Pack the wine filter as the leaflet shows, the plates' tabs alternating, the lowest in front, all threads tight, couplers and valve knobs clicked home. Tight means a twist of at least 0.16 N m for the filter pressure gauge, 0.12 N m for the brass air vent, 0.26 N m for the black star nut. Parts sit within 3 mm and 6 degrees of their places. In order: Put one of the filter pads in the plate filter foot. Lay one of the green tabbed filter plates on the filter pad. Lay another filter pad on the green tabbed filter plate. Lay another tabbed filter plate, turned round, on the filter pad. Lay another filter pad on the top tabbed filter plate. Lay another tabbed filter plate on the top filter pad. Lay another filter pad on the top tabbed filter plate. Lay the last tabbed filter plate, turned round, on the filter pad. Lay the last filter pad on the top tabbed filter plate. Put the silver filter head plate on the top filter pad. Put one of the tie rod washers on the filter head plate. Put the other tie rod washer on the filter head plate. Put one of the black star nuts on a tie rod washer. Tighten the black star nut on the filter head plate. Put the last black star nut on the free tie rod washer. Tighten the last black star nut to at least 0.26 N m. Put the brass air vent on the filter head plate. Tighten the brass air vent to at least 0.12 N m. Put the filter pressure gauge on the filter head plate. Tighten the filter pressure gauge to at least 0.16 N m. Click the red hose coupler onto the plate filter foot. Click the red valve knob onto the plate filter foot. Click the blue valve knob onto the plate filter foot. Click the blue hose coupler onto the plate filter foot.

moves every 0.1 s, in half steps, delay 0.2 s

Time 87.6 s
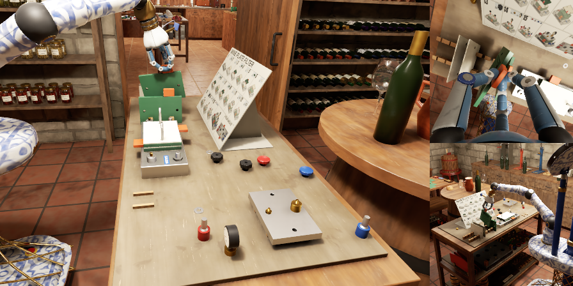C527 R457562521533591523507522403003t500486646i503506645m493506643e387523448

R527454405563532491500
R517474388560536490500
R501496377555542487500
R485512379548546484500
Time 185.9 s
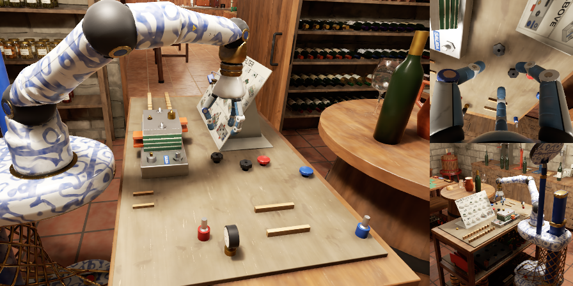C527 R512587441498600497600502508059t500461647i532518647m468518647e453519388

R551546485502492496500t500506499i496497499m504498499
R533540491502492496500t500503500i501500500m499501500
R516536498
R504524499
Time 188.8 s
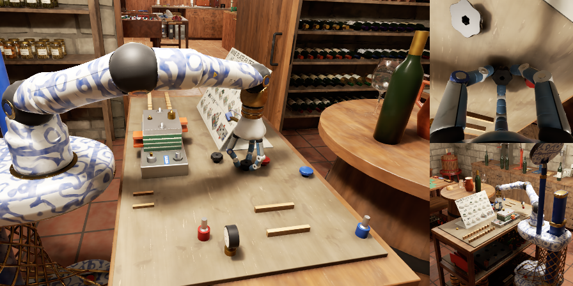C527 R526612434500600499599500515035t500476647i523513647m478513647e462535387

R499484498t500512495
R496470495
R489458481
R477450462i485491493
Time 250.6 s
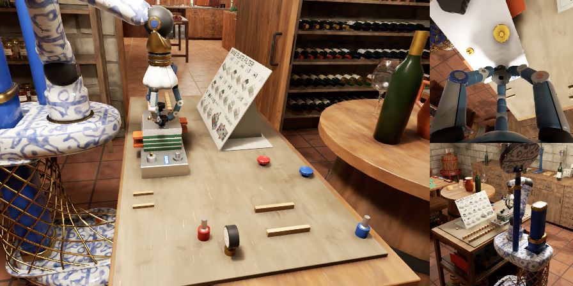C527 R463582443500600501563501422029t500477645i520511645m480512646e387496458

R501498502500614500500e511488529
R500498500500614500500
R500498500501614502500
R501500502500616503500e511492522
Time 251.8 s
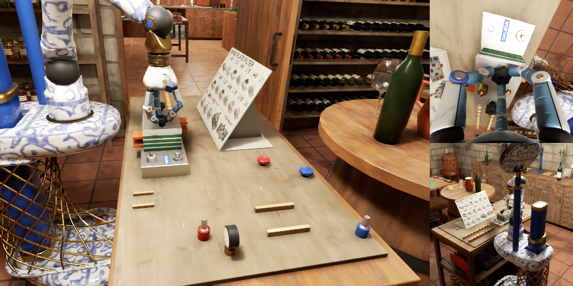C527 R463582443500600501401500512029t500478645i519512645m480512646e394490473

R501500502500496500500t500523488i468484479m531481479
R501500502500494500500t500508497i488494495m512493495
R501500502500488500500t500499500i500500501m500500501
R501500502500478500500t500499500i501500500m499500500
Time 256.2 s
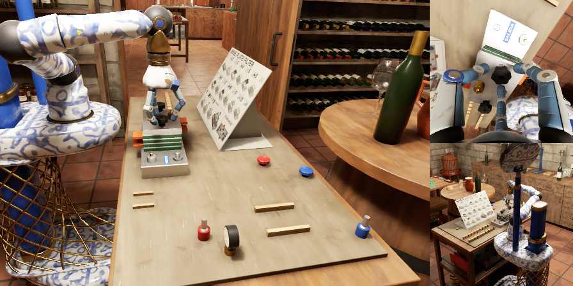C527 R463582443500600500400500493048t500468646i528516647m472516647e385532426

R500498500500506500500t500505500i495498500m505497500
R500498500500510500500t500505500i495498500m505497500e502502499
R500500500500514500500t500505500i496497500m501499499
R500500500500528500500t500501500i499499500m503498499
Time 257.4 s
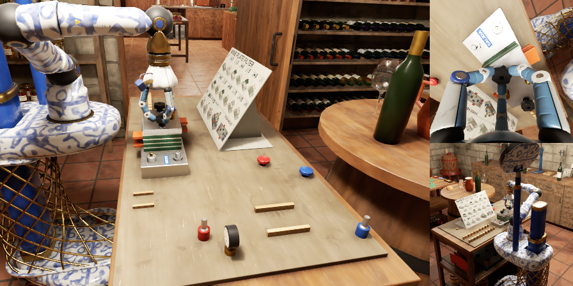C527 R463582443500600500448500585030t500478646i521511646m480513646e383523430

R501498502500612503500i459480467
R501498502498612501500e501460532
R501498502498614501500
R501498502500614500500e504464532
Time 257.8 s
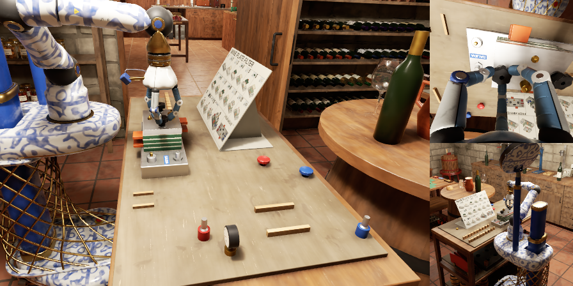C527 R463582443500600500527500596029t500478645i521511646m481513646e383515436

R501498502500614500500
R503498500500614500500m538474467
R503498500501614502500e510468537
R503498500501612502500
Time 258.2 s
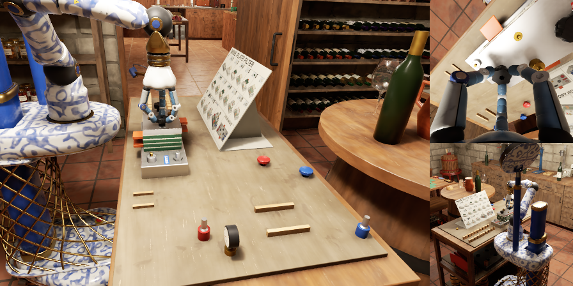C527 R463582443500600500589500546029t500478645i521511646m481513646e383507443

R503498500500612503500e512472536
R503498500498614501500
R503498500500614500500e512476536
R502498499500614500500i459481468m538475468
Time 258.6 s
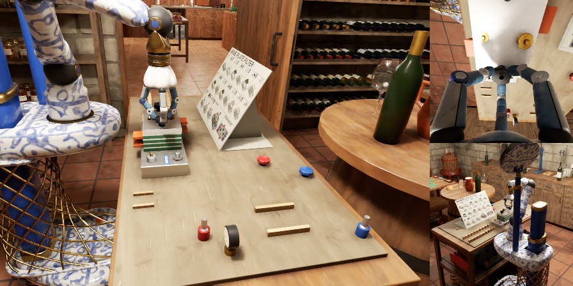C527 R463582444500600500594500466029t500478646i520511646m480512646e385500451

R502500499501614502500
R502500499501614502500e513484530
R502500499500612500500
R500500500498612501500e510488527
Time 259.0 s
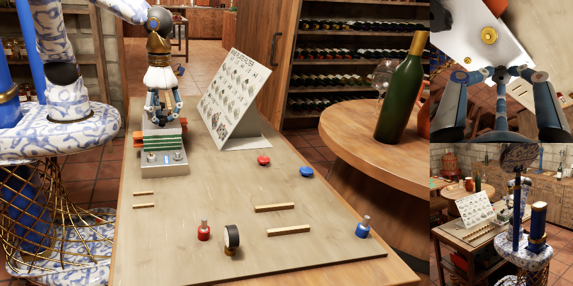C527 R463582444500600500539500408029t500478646i519511646m479511646e388495459

R500500500500614503500
R500500500501614502500
R500500500500614500500e509492523
R498500501498614501500i462479468m541477467
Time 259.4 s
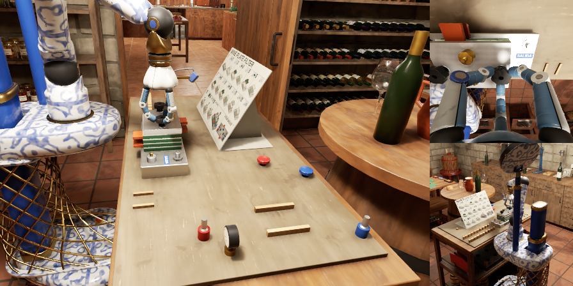C527 R463582443499600500460500409029t500478645i518512646m478511646e390493465

R498500501498614501500
R500500503498614501500e509494518
R500500503500606500500
R501500502500568500500
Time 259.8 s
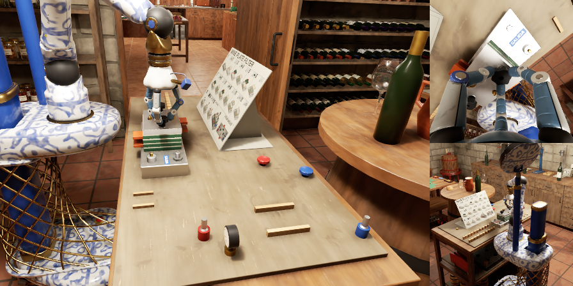C527 R463582443500600500405500467029t500478645i519512646m479511646e392491470

hold
hold
hold
Rt500517492i477488487m523486487
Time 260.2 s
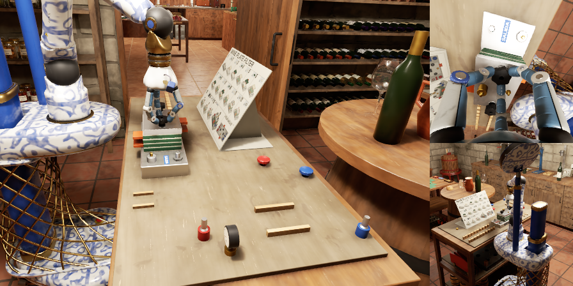C527 R463582443500600500400500508029t500478645i519512646m479511646e393490472

R501500502500494500500t500501500i499500500m501500500
R501500502500488500500t500499500i501500500m499500500
R500500503500478500500t500498500i501500500m499500500
R500500503500460500500i501500500m499500500
R500500500500440500500t500498500i501500500m499501500
R500500500502412499500t500492500i507502500m494504500e491506482
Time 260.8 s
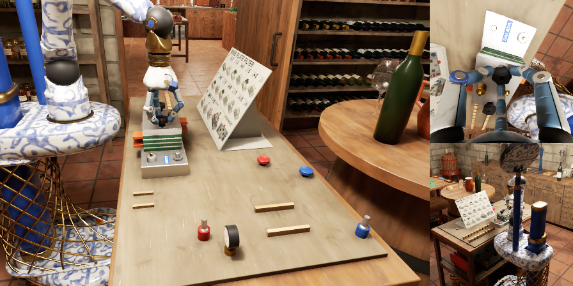C527 R463582443500600500400500500034t500476646i521514646m477512647e393491472

R500500500502392499500t500490500i508502499
R499500498500382497500t500494501i506502500m496503500
R500500500500380497500i502501500e488508474
R500500500502380499500
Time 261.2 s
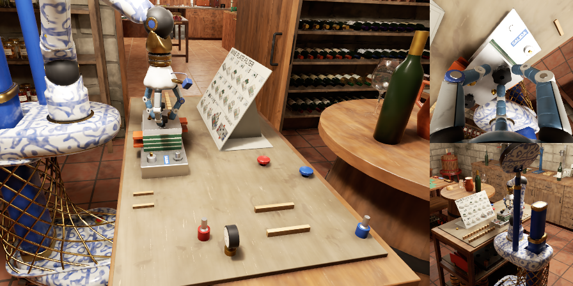C527 R463582444500600500417500444046t500468646i526515646m473515647e392491469

R500500497500380500500t500501500
R500500500500380500500e486514468
R500500500502380499500
R499498498502380499500
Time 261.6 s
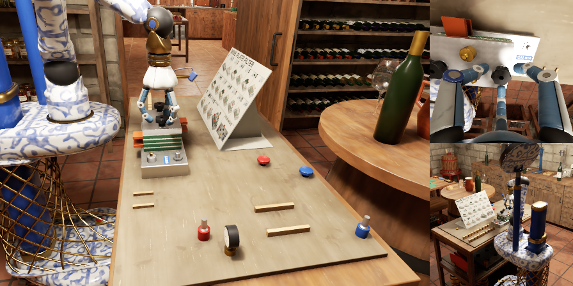C527 R463582443500600500489500401050t500467647i529517646m472516647e390493464

R500498500500378497500e485520463
R501500502502378499500
R500500500500380500500e488528457
R500500500500380500500
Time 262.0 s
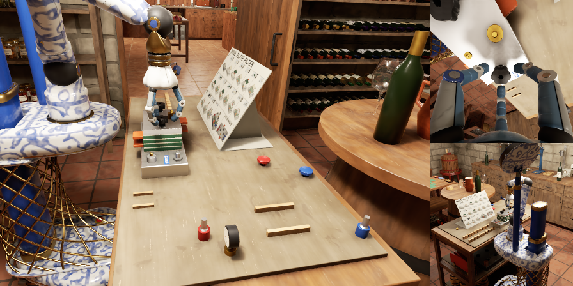C527 R463582444500600500569500428050t500467647i528517646m472516647e387497457

R500500500502380499500
R500500500502380499500e490536456
R500500500499380498500
R500500500499380498500e494540458
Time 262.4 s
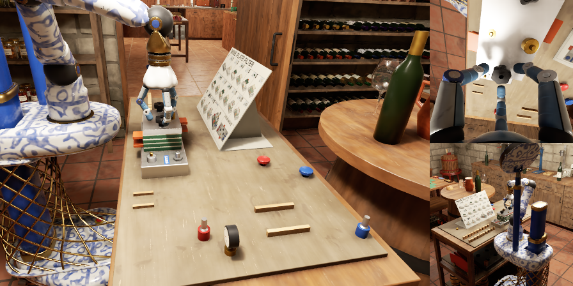C527 R463582443500600500600500507050t500467647i528517646m472516647e384502449

R500500500500380500500
R500502500500380500500
R500502500500380500500e499544466
R500500500500380500500
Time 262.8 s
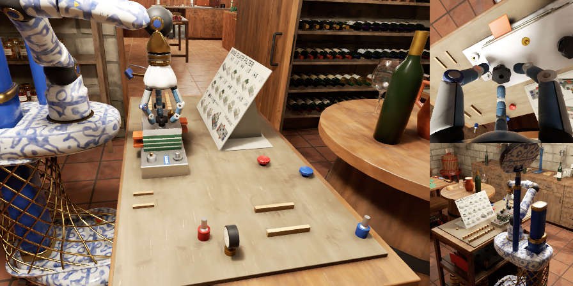C527 R463582443500600500559500581050t500467647i528517646m472516647e383510440

R500500500502380499500
R498500501502380499500e504544472
R498500501500380500500
R500500500499380498500e508542477
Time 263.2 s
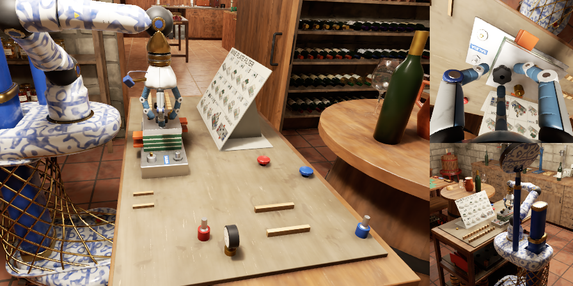C527 R463582443500600500476500597050t500467647i528517646m472516647e383519433

R500500500499380498500
R500500500500380500500e510542480
R500500500500388500500
R500500500500428500500
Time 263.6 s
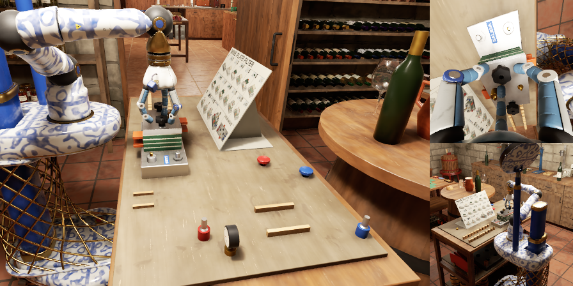C527 R463582443500600500411500545050t500467647i528517646m472516647e384528428

R500500500500472500500
R500500500
hold
Rt500503500i498499500m503499500
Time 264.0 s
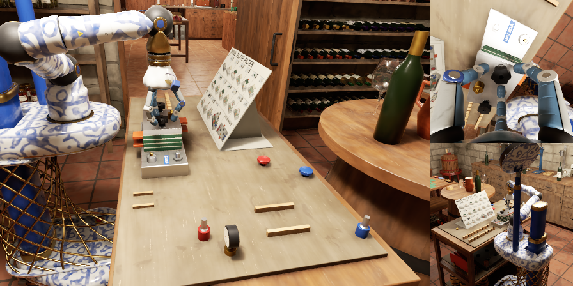C527 R463582443500600500400500492050t500467647i528517646m472516647e385533426

R500500500500502500500t500505500i496498500m505498500
R500500500500504500500t500505500m505497500
R500500500500506500500t500505500i496498500m505497500
R500498500500506500500t500505500i496498500m505497500
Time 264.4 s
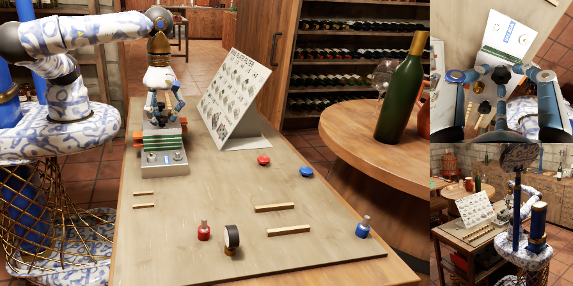C527 R463582443500600500400500493043t500471647i526515646m474515647e385533426

R500498500500508500500t500505500i496498500m505497500
R500500500500514500500t500505500i496497500m501500499
R500500500500528500500t500500499i496497500
R500500500500546500500t500502499i499499500m503497499e496488505
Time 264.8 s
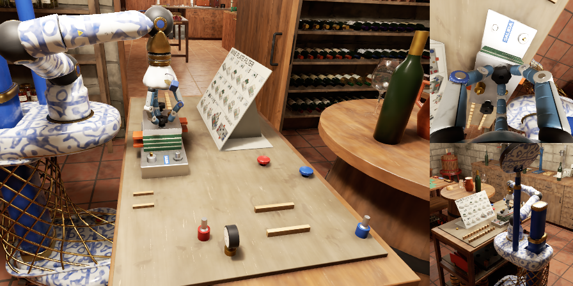C527 R463582443500600500400500499035t500475647i522513646m478513648e385532426

R500500500500574500500t500515494i483491492m520487491
R500500500500598500500t500526487i471485481m531480480e494472512
R500500500500610500500t500528485i467483477m534479476
R500500500500614503500t500530483i464482474m536477473
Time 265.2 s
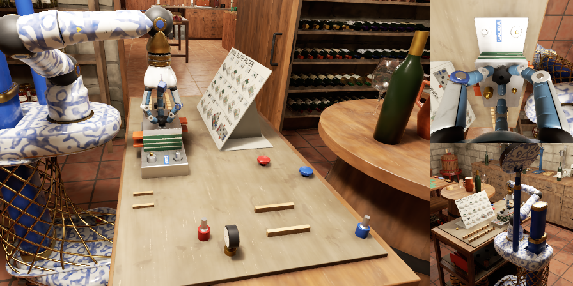C527 R463582443500600500408500539031t500477646i521511646m479513647e384529428

R500498500500614503500t500532480i462480469m539475468e497462522
R501498502498614501500t500533479i460479467m540474466
R501498502500614500500
R501498502500614500500e497462527
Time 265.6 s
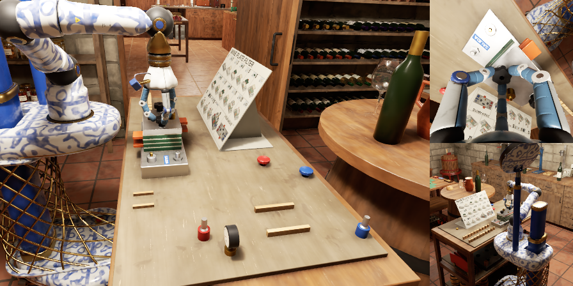C527 R463582443500600500466500594029t500478646i521511646m481513646e383522432

R501498502500612500500
R501498502500612503500
R501498502500614503500i459481467m538474467e505462534
R501498502500614500500
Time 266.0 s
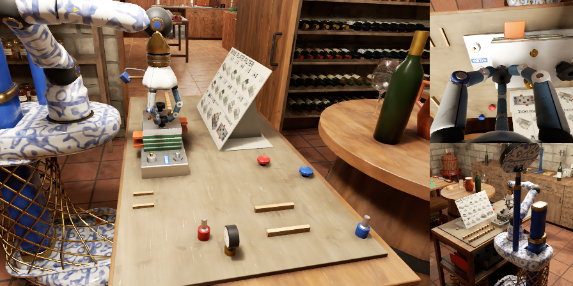C527 R463582443500600500545500589029t500478646i521510646m481513646e382513437

R501498502500614500500
R503498500501614502500e510468537
R503498500501614502500
R503498500500614500500e512472536
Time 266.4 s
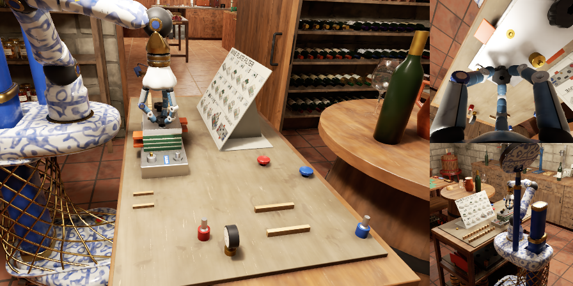C527 R463582443500600500596500527029t500478646i520511646m480513646e383505445

R503498500498614501500
R503500500501612502500
R503500500501612502500e512480533
R502500499500614500500
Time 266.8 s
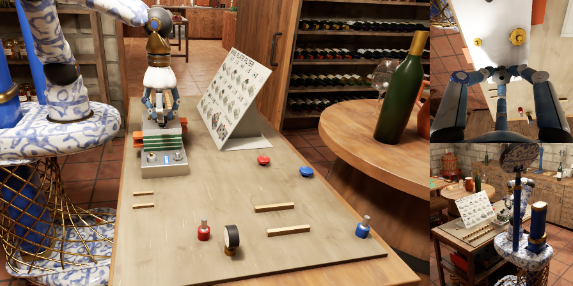C527 R463582444500600500585500448029t500478646i520511646m480512646e385499453

R502500499498614501500e513484530
R502500499498614501500
R502500499501614502500
R502500499500614500500e512490526
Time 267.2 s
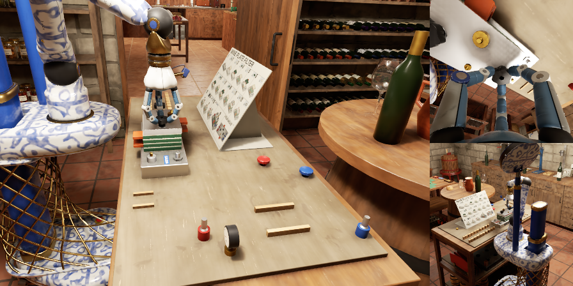C527 R463582444500600500520500402029t500478646i520511645m480512646e388495461

R502500499500612500500
R500500500500612500500
R500500500498614501500e508492521
R500500500498614501500
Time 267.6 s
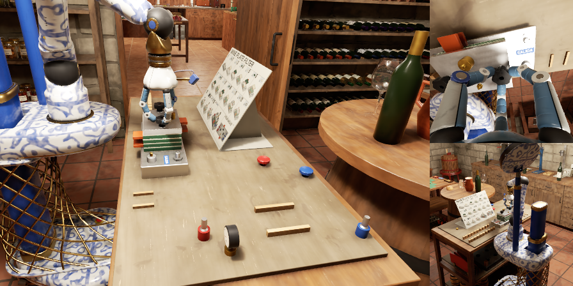C527 R463582444500600500442500418029t500478646i519512645m479512646e391492466

R500500500498614501500
R500500500500606500500
R500500500500568500500
hold
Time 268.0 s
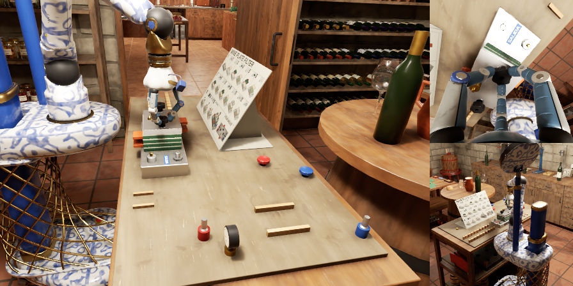C527 R463582443500600500401500486029t500478646i520512645m480512646e393491471

hold
R500500503500500500500
hold
Rt500525487i467484478m532479478
R500500503498498501500t500509497i487494495m512492495
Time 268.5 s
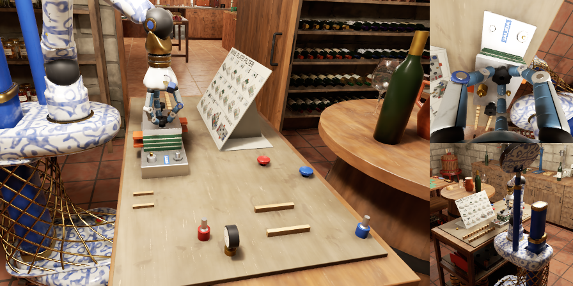C527 R463582443500600500400500507029t500478646i520512645m480512646e394490473

R501500502500494500500t500499500i500500501m500500501
R501500502500488500500t500499500i501501500m499500500
R498502501500480500500t500498499i501501499m499501499e496502491
R498502501500462500500t500498499i501500499m499501499
